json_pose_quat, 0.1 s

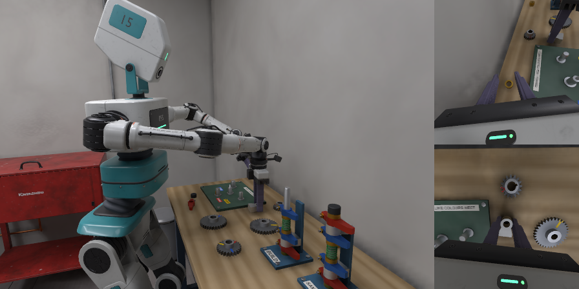R 505 85 19, 0 0 -100, 26 -97 0, 31. L 523 357 62, 50 -50 -71, -70 -71 0, 46. Base. Camera 482 -966 491, -13 97 -20, 99 13 -3
{"right": {"position": [0.505, 0.085, 0.019], "rotation": [0.001, -0.991, -0.132, 0.001], "gripper": 0.031}, "left": {"position": [0.523, 0.357, 0.062], "rotation": [0.145, 0.854, -0.351, 0.355], "gripper": 0.046}, "base": [0.000, 0.000, 0.000]}

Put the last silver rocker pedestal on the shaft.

{"right": {"position": [0.508, 0.071, 0.054], "rotation": [0.001, -0.996, -0.089, 0.001], "gripper": 0.000}}
